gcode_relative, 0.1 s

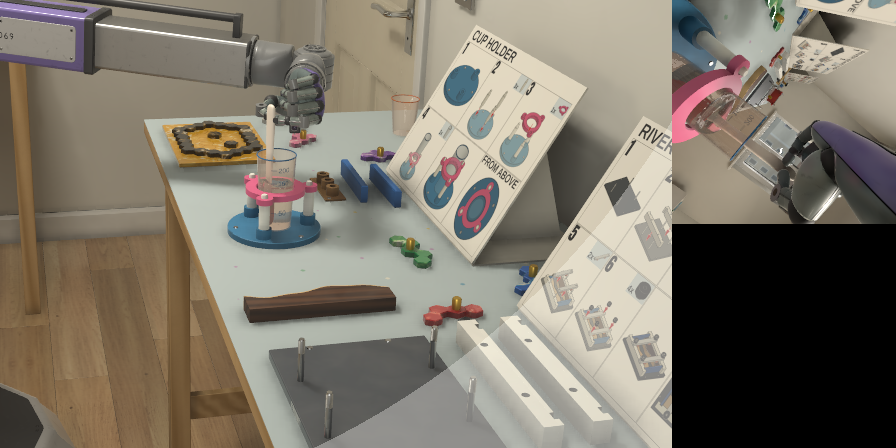R 704 -309 189, -69 -72 -2, 72 -69 0, 0, tips 17 37 104, 19 58 104, 7 33 70, -8 29 64, -17 31 56. Base. Camera 817 -1889 659, 0 93 -37, 100 2 4

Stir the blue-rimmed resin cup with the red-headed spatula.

G91 G1 X8.4 Y11.0 Z-0.2
